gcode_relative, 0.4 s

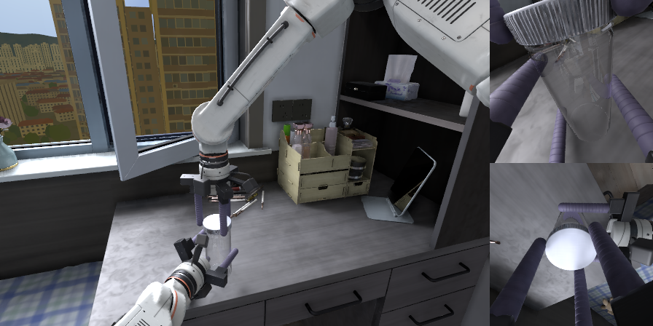R 604 -280 155, 0 -1 -100, -81 58 0, 68. L 619 -293 66, 14 -98 -14, -99 -14 -1, 88. Camera 264 207 550, 44 -82 -37, -88 -47 0

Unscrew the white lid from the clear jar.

T1 G91 G1 X0.5 Y-0.4 Z0.7 A0.5 B-0.2 C45.1 S57.1
T2 G91 G1 X-0.4 Y0.4 Z0.5 A0.0 B0.0 C0.0 S76.0
